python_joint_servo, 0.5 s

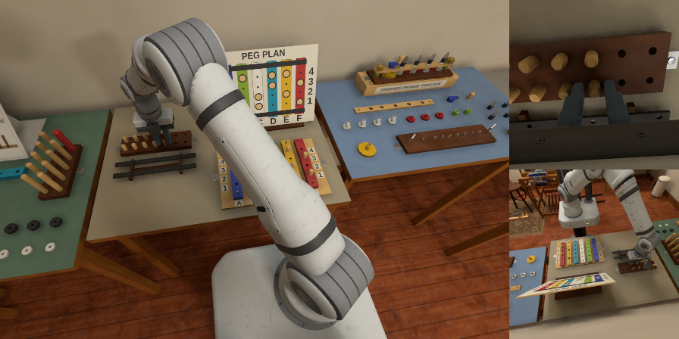R joints -34 49 82 0 50 34, 586 353 28, 0 0 -100, -1 -100 0, 24. Torso joints 468. Base. Camera -6 139 675, 55 -9 -83, -16 -99 0
arm.servo_j([-0.591, 0.851, 1.423, 0.000, 0.864, 0.597])
arm.gripper.move(0.024)
torso.move(0.468)
base.move(0.000, 0.000, 0.000)

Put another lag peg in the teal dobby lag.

arm.servo_j([-0.590, 0.855, 1.423, 0.001, 0.858, 0.596])
arm.gripper.move(0.000)
